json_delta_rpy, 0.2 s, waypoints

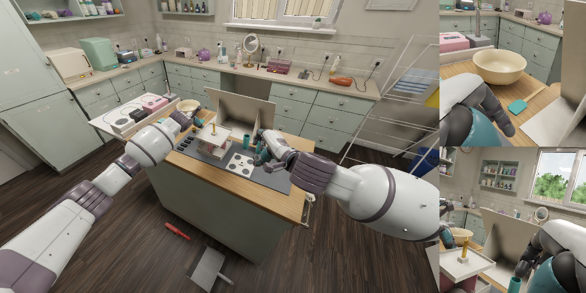R 575 -133 213, 44 36 -82, 89 -8 44, 20, tips 24 30 133, 25 87 135, 9 54 93. L 918 109 83, 33 -53 -78, -84 -54 0, 22, tips 21 -29 153, 22 -88 155, 8 -54 93. Base. Head 0 43. Camera 132 -1 648, 73 0 -68, 0 -100 0

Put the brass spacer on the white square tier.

{"right": {"position": {"x": -0.1, "y": 1.5, "z": 0.1}, "rotation": {"roll": 0.0, "pitch": 0.1, "yaw": 0.1}, "thumb": {"thumb_x": 0.4, "thumb_y": -0.8, "thumb_z": 0.3}, "index": {"index_x": 0.5, "index_y": -0.1, "index_z": 0.4}, "middle": {"middle_x": 0.0, "middle_y": 0.5, "middle_z": -0.5}}, "left": {"position": {"x": 0.6, "y": -0.7, "z": -4.3}, "rotation": {"roll": 0.3, "pitch": 0.0, "yaw": 0.5}, "grip": 0.18, "thumb": {"thumb_x": -0.1, "thumb_y": -0.1, "thumb_z": 0.0}, "index": {"index_x": -0.1, "index_y": 0.3, "index_z": 0.0}, "middle": {"middle_x": 0.0, "middle_y": 0.0, "middle_z": 0.1}}, "base": {"forward": 0.1, "left": 0.1, "turn_left": 0.0}}
